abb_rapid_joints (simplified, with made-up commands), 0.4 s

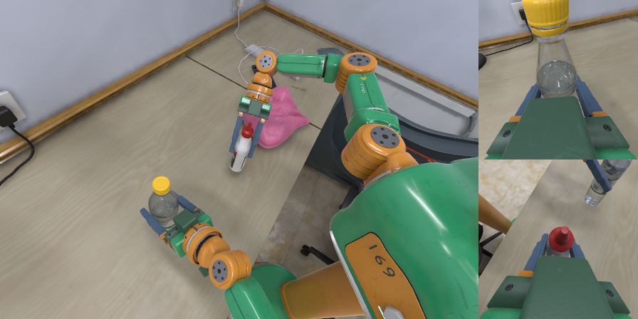R joints 82 120 -102 88 136 -80 -107, 197 -376 117, 29 58 -76, 89 -45 0, 40. L joints 58 -15 -89 59 -159 24 -137, 416 -263 96, 45 -77 -45, -86 -51 0, 58. Torso joints 737. Camera 398 -28 596, -31 -53 -79, -95 25 20
T_ROB_R: MoveAbsJ [82.1,120.1,-101.7,88.2,135.8,-80.1,-106.9], v10, fine, tool0;
T_ROB_R: g_MoveTo 40.1;
T_ROB_L: MoveAbsJ [58.2,-14.9,-89.1,59.1,-159.0,24.2,-137.2], v10, fine, tool0;
T_ROB_L: g_MoveTo 58.0;
Set_torso [737.5];

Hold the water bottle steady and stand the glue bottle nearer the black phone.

T_ROB_R: MoveAbsJ [82.2,109.2,-99.8,88.6,135.5,-73.6,-97.4], v200, fine, tool0;
T_ROB_R: g_MoveTo 36.8;
T_ROB_L: MoveAbsJ [58.2,-14.8,-89.1,59.2,-159.0,24.2,-137.2], v10, fine, tool0;
T_ROB_L: g_MoveTo 56.0;
